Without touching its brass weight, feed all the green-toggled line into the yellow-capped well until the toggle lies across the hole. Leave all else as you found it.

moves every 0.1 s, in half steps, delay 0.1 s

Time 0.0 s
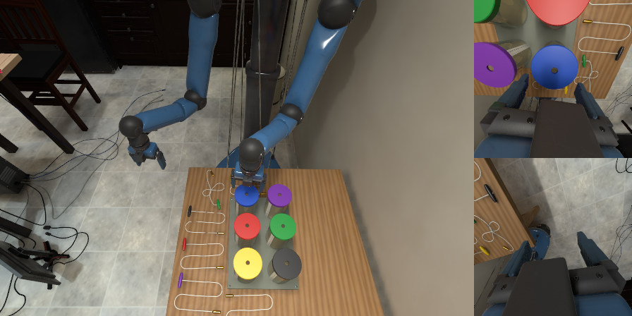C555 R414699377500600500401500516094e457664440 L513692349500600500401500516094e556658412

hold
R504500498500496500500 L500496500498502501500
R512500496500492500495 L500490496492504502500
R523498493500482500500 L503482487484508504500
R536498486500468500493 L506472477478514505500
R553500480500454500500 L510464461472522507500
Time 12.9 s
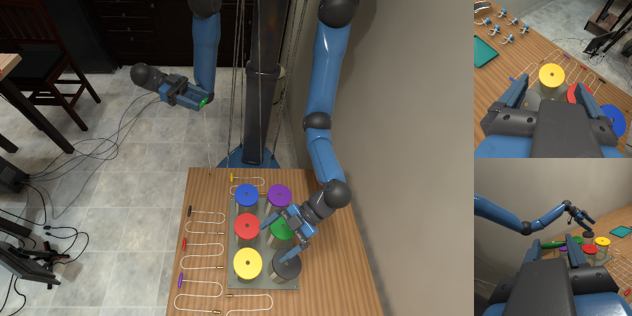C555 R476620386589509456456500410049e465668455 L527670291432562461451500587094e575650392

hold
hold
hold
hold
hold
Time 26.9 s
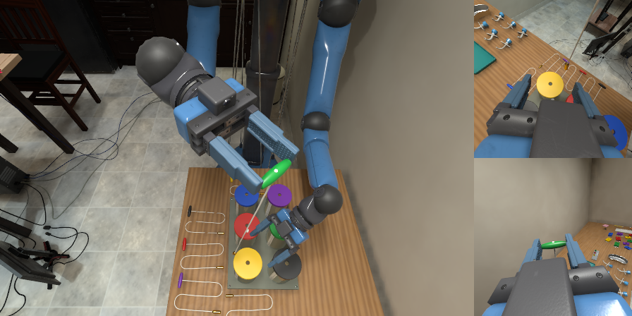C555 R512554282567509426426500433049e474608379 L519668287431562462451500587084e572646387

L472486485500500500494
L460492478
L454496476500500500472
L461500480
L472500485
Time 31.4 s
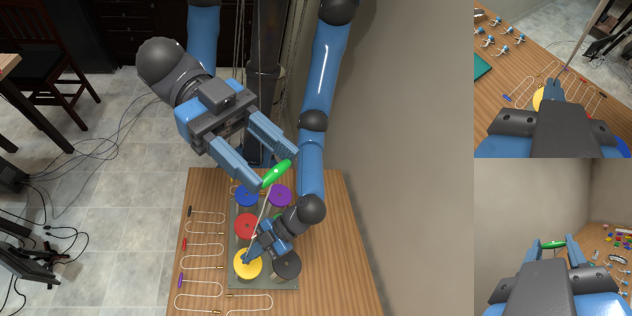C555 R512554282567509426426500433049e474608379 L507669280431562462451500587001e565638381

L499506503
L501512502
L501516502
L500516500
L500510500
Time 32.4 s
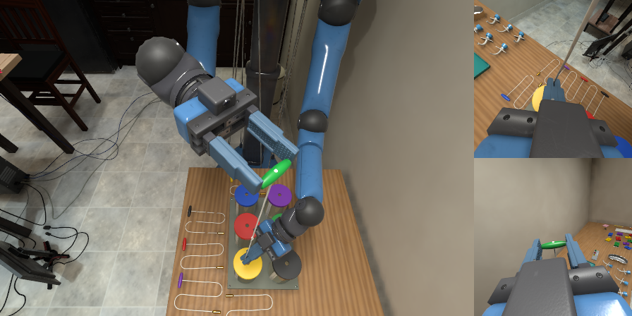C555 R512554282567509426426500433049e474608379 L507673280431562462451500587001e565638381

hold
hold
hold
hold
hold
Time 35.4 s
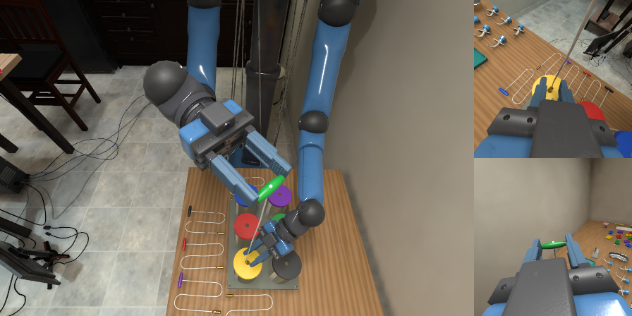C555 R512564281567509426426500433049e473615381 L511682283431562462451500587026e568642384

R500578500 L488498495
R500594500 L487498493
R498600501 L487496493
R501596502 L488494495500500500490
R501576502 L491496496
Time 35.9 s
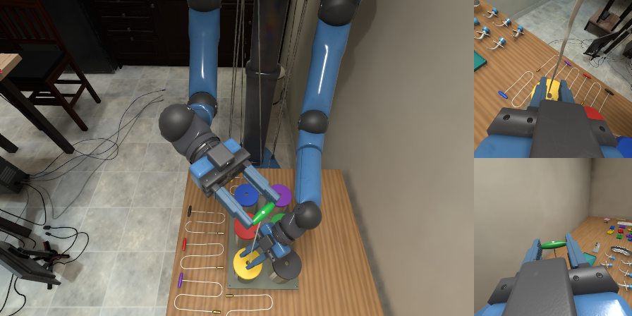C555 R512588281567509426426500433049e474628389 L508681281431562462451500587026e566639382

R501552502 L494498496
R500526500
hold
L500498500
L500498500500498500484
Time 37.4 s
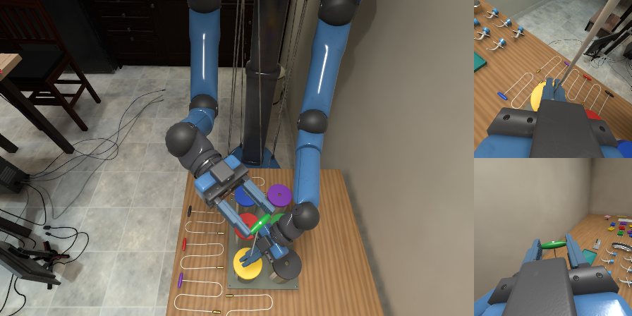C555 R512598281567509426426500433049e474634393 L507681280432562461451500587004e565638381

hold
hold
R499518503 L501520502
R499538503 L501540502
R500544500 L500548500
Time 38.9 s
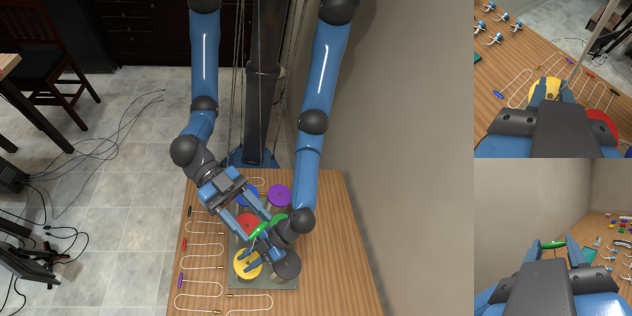C555 R512608281567509426426500433049e474638397 L507688280431562461451500587028e565637379

L501454502
L500472500
L500492500
hold
L500500500500500500484
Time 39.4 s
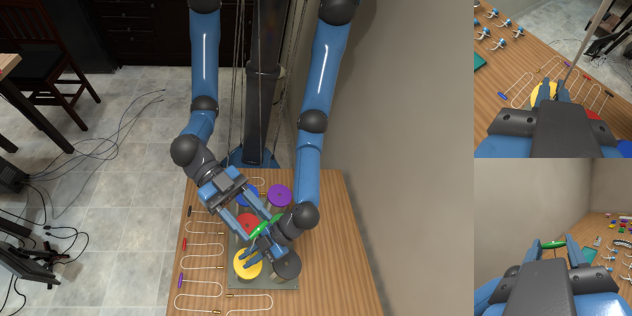C555 R512608282567509426426500433049e474638397 L507681280431562462451500587016e565638381

hold
hold
hold
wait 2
R500518500 L500520500
R500538500 L500540500
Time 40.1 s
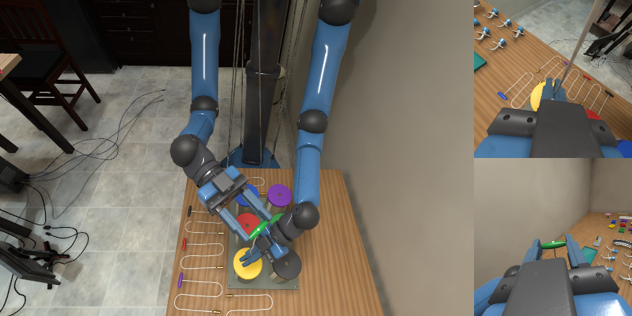C555 R512608282567509426426500433049e474638397 L507681280432562461451500587005e565638381

R500546500 L500546500
R500542500 L500544500500500500523
R499524503 L501526502
R499506503 L501508502
L501500502
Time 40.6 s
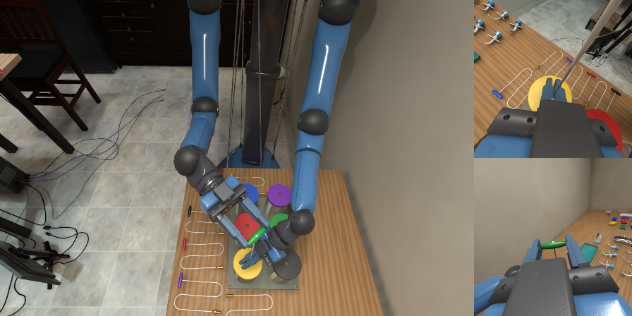C555 R512618282567509426426500433049e474642400 L507691280431562462451500587005e565636379

hold
hold
L500496500
L500474500
L498452501500500500488
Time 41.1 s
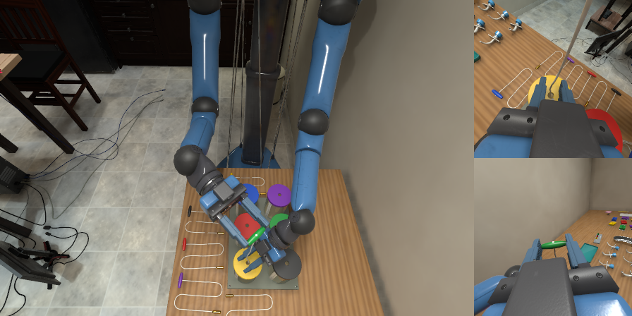C555 R512618282567509426426500433049e474642400 L507691280431562462451500587028e565636379

L500444500
L501448502
L501468502
L500490500
hold
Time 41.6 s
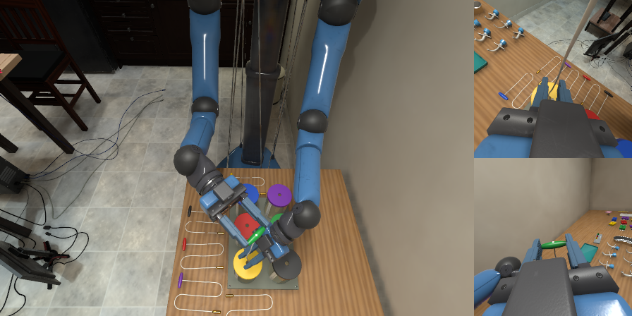C555 R512618282567509426426500433049e474642400 L507679281432562462451500587015e565638381

L499498498498500501484
hold
hold
hold
hold
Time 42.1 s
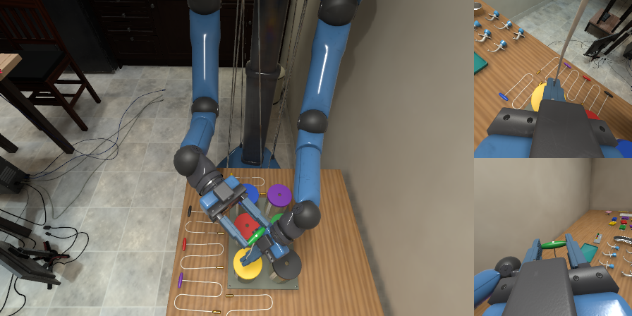C555 R512618282567509426426500433049e474642400 L507679280431561461451500587001e565638381

hold
R500524500 L500524500
R500546500 L501548502
R500554500 L501556502
R500548500 L500550500500500500527
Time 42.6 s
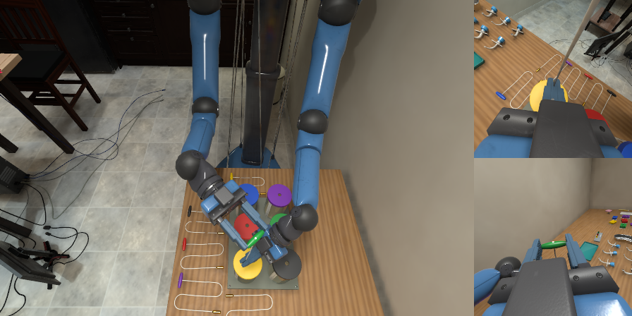C555 R512624282567509426426500433049e474643401 L507686280431561461451500587001e565638380

R498530501500502500500 L500532500
hold
R501498502
hold
hold
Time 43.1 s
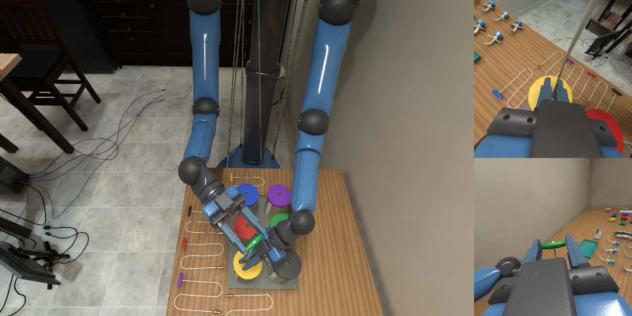C555 R512630282566509425425500434049e474645403 L507691280431561461451500587018e565636379

hold
hold
L500496500
L500470500
L501442502500500500488
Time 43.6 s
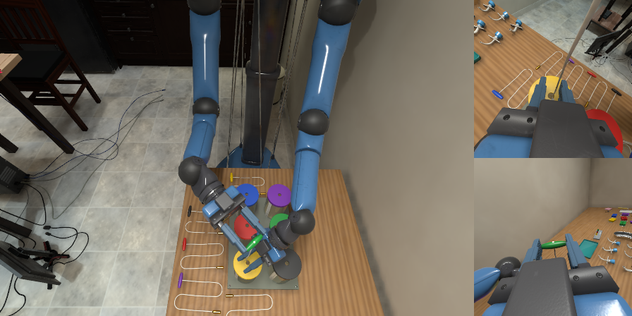C555 R512630281566509425425500434049e474645403 L507690280431562461451500587028e565636379

L501430502
L499434503
L498458501
hold
hold
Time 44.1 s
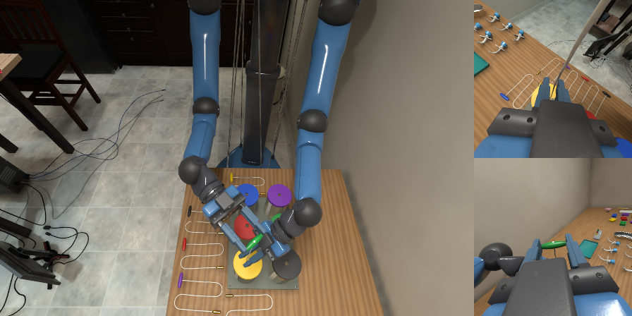C555 R512630282566509425425500434049e474645403 L507676281431562461451500587016e565639381

L499500498500500500484
hold
L501498502
hold
hold
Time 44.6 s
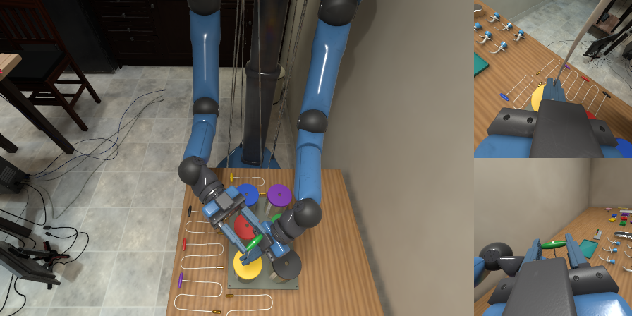C555 R512630282566509425425500434049e474645403 L507676280431562461451500587002e565638381

L500500500
hold
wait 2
R500516500 L500516500
R497534499 L500536500
R497548499 L500548500
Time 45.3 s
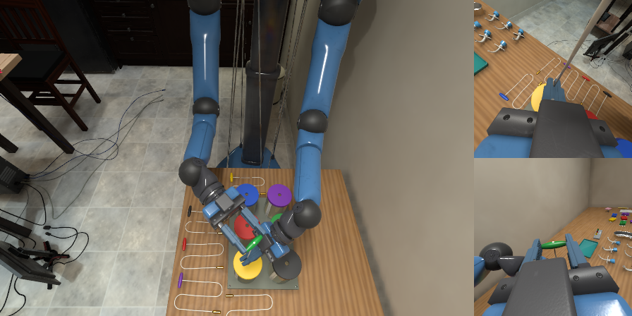C555 R512631282566509425425500434049e474645403 L507677280431562462451500587002e565638381

R497552499 L500554500
R497548499 L501550502
R498538501 L501540502500500500526
R498520501 L501522502
hold
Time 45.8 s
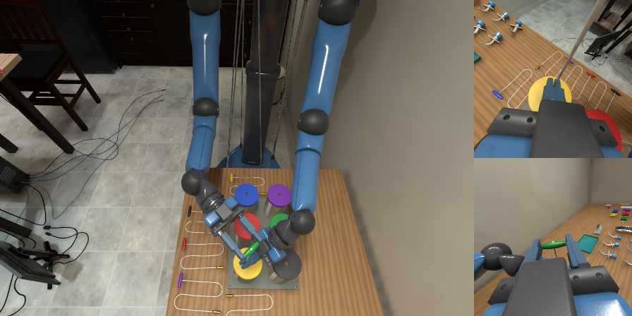C555 R511645281566509425425500434049e473646405 L507691280431561462451500587003e565636379

hold
hold
hold
L500494500
L500466500
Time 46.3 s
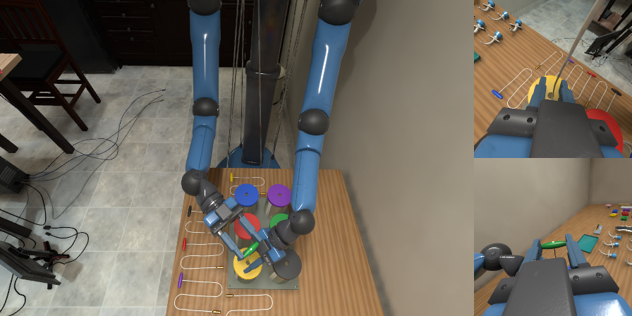C555 R511645281566509425425500434049e473646405 L507691280431562462451500587028e565636379

L498434501500500500488
R501498502 L498420501
L498426501
L497454499
hold
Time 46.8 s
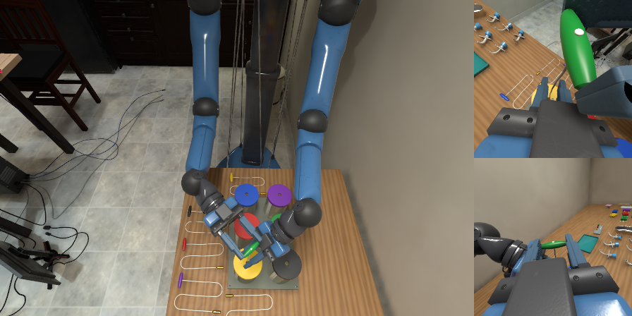C555 R511645281566509425425500434049e473646405 L507674280431562461451500587016e565638381

hold
L502500499500500500484
hold
hold
hold
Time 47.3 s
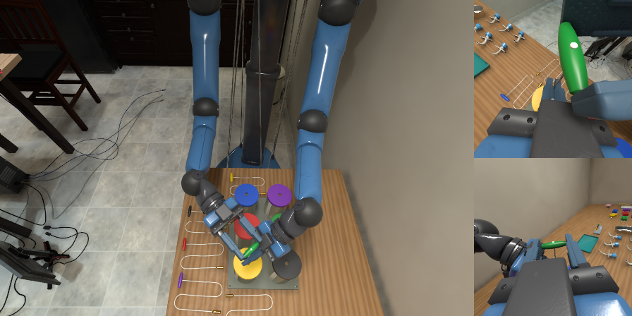C555 R511645281566509425425500434049e473646405 L507674280431562462451500587003e565638381

hold
hold
R500520500 L500520500
R497540499 L500540500
R497554499 L501554502
R497558499 L501560502
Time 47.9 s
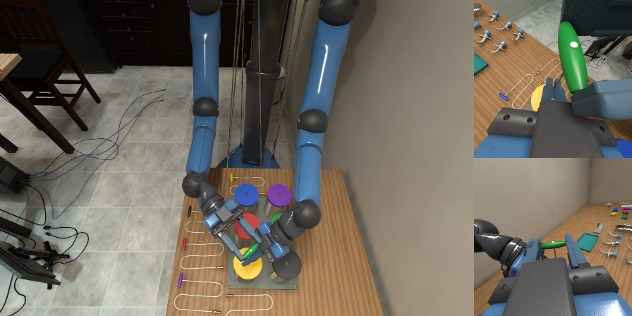C555 R511649281566509425425500434049e473646405 L507678280431562462451500587003e565638380

R497554499 L501556502
R497542499 L503544501500500500524
R498522501 L503526501
hold
R501498502
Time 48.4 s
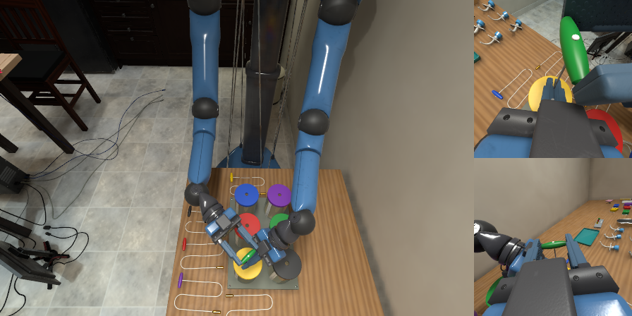C555 R510662281566509425425500434049e473645404 L507691280431561462451500587003e565635378

hold
hold
L504498503500500500512
L520494512
L541488524500500500520
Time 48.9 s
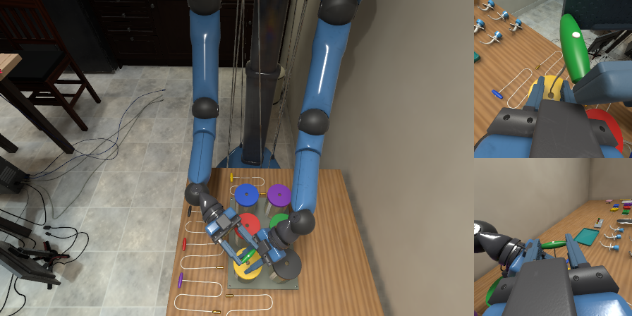C555 R511662281566509425425500434049e473645404 L507691280431562462451500587034e565636379

R504498503 L563474536
R504496504 L575460543500500500526
R507496505 L578448543
R507498505 L574440541498500501520
R506498504 L565444535
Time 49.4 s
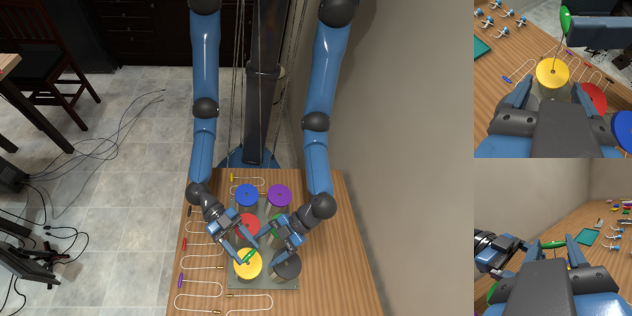C555 R511662281566509425425500434049e473646404 L524683290432562461451500587079e574650392

L550456528
R502498499 L528474515
R500500500
hold
hold
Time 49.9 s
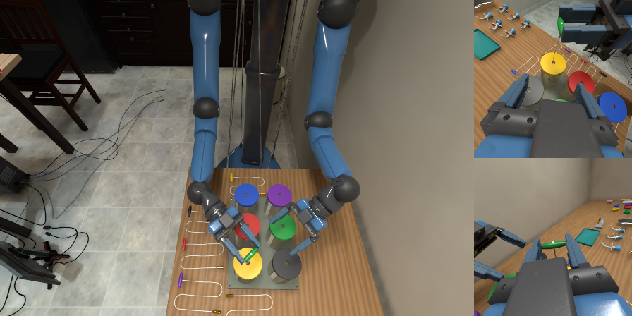C555 R512661282566509425425500434049e474646405 L535673296432561461451500587093e579654397

hold
hold
R501508502
R501520502
R500534500504500504500
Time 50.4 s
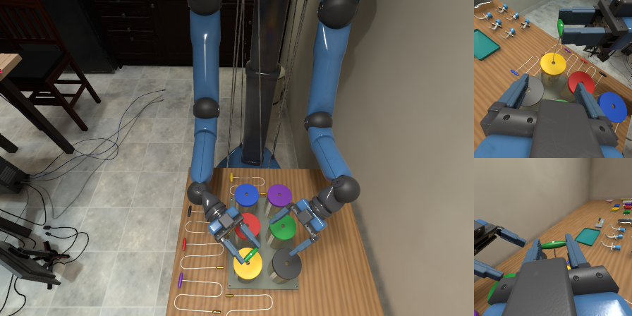C555 R512663282566509425425500434049e474646405 L535673296431561461451500587093e579654397

R500548500512500510500
R500554500513500512500
R500554500513500512500
R500552500515500512500
R500550500515500512500
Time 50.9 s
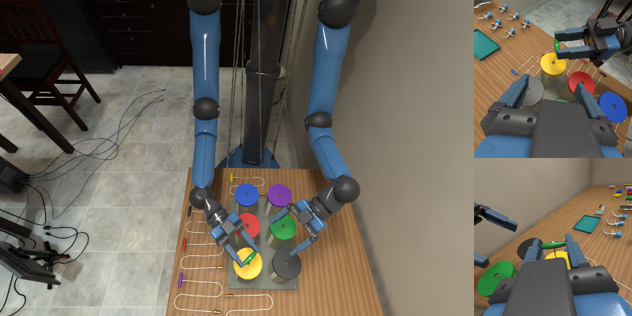C555 R512677282565522427425500434049e474644403 L535673296431561461451500587093e579654397

R500548500513500512500
R500544500513500512500
R500540500513500512500
R500534500513500512500
R502524499515500512500
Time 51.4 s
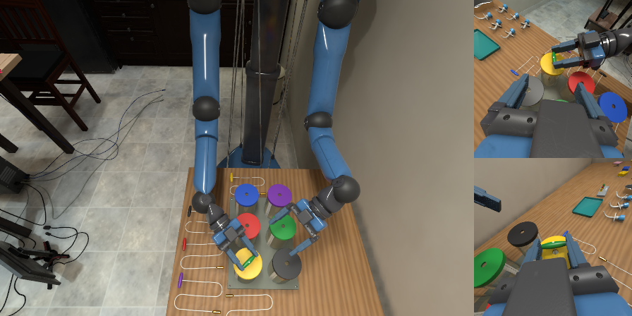C555 R512689282561538431425500434049e475640398 L535673296431561461451500587093e579654397

R502512499513500512500
R500504500508500507500
hold
hold
hold
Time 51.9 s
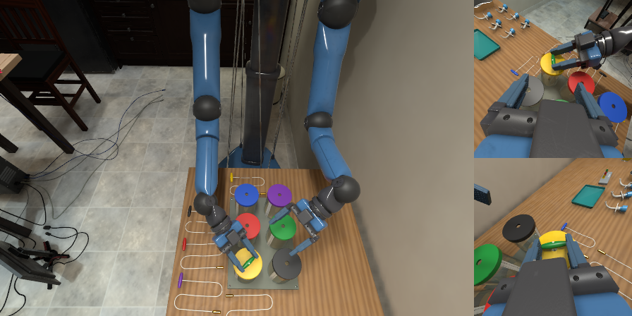C555 R513692281559547434425500434049e476637395 L535673296431561461451500587093e579654397

R500500500500500500517
hold
hold
hold
hold
hold
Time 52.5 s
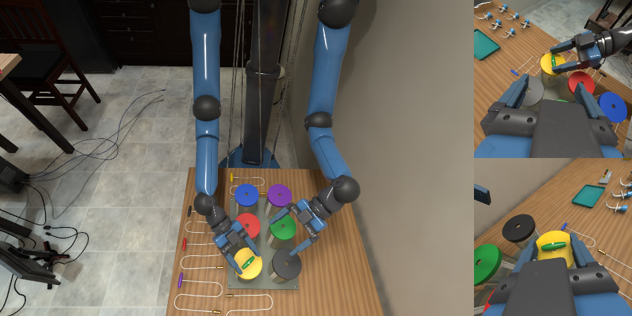C555 R513692281559547434425500434066e476636395 L535673296431561461451500587093e579654397

R497492504500500500528
R495478507
R487460518
R477442530
R470430538
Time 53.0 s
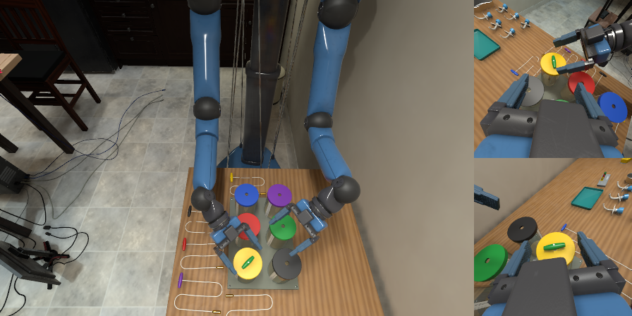C555 R510685284558547434425500434094e475642400 L535673296431561461451500587093e579654397

R465424538
R472434532
R482452522
R490472512
hold
